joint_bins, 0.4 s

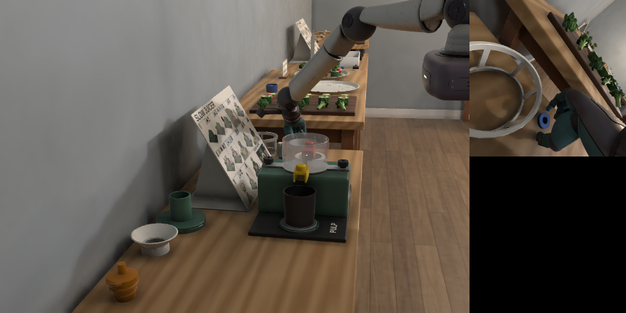R joints 41 98 15 38 103 -43 -89, 540 -462 15, -17 -3 -98, 16 -99 0, 30, tips 14 15 124, 15 77 125, 7 43 74, -10 40 66, -22 39 60. Torso joints 841. Base. Camera 275 1449 603, 23 -92 -30, -97 -24 -3

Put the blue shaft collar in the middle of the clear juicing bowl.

128 128 128 128 128 128 128 27 128 129 128 128 126 128 128 128 128 128 128 128 128 128 128 128 128 128 128
